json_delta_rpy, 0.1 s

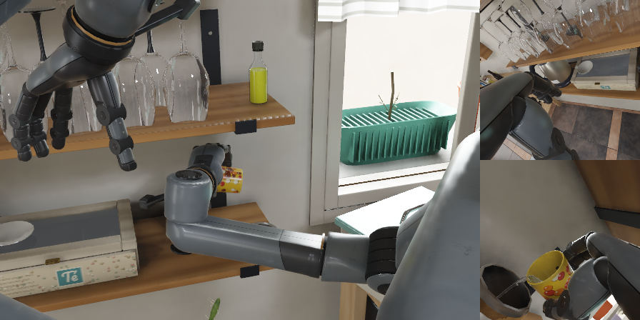R 619 -472 111, 17 -68 -72, 31 -65 69, 47, tips 16 14 123, 26 77 124, 6 78 124, -15 76 121. L 503 -50 349, 0 0 -100, -100 0 0, 96, tips 17 13 122, 29 -106 123, 6 -107 125, -18 -107 121. Camera 81 327 564, 47 -79 -40, -87 -50 -3

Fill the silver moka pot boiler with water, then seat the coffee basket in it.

{"right": {"grip": 0.33}}
